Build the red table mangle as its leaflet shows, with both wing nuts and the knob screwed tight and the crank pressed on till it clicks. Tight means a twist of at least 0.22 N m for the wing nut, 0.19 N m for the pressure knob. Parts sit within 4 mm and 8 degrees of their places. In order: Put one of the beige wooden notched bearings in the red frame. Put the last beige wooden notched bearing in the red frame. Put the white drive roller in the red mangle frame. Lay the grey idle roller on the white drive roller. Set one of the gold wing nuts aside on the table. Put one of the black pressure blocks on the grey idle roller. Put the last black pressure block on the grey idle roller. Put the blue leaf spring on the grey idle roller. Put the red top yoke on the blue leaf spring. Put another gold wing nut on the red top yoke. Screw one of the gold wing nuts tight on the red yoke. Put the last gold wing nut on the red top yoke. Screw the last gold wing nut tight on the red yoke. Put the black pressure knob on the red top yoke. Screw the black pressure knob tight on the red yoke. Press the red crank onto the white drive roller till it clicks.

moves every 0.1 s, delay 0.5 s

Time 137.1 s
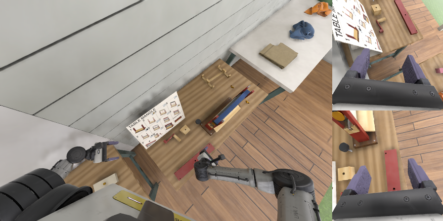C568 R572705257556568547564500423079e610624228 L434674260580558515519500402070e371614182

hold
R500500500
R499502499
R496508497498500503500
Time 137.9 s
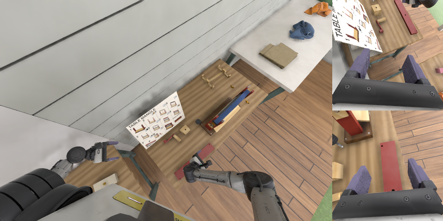C568 R567722253565557550562500421079e595638225 L434674260580558515519500402070e371614182

R491522493494500508500
R495520496496500504500
R497520498
R498519499
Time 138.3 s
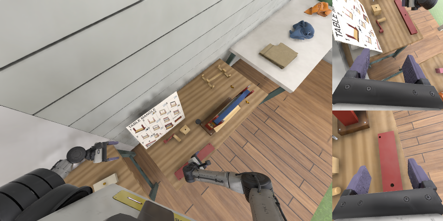C568 R564729251559566546562500421079e593640223 L434674260580558515519500402070e371614182

R500517499
R500510500
hold
R500500500
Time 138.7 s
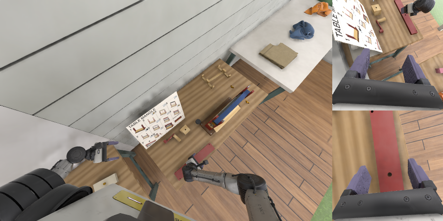C568 R559739248551576540562500421079e590643222 L434674260580558515519500402070e371614182

hold
hold
hold
R500500500500500501460
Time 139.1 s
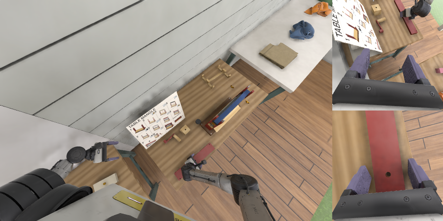C568 R559746248551576540562499421079e585646221 L434674260580558515519500402070e371614182

R500500500500500501460
R500500500500500500460
hold
R500500500500500500460
R500500500500500500460
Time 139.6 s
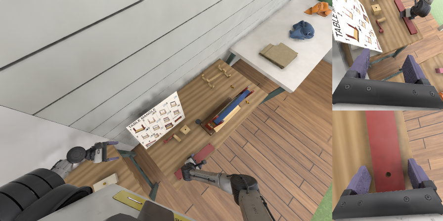C568 R559746248551576540562499421079e585646221 L434674260580558515519500402070e371614182

R500500500500500500490
R500500500500500500490
R500500500500500500490
hold
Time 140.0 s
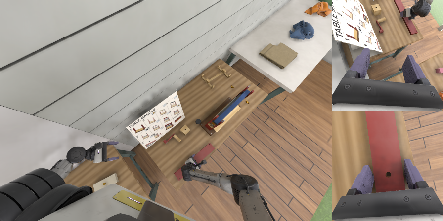C568 R559746248551577540562500421061e585646221 L434674260580558515519500402070e371614182

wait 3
R500489500e508494505
R501477501
R508469508
R515466514
R524467524
R531470531
R536472535501499499500e527473512
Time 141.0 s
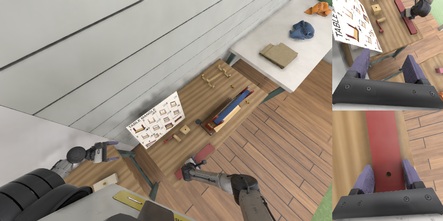C568 R559745247551577539562500421059e586645221 L433674260580558515519500402070e371614182

R536472534e526472512
R536472534e524472510
R536473533e522473507
R536472534501499500500e520473506
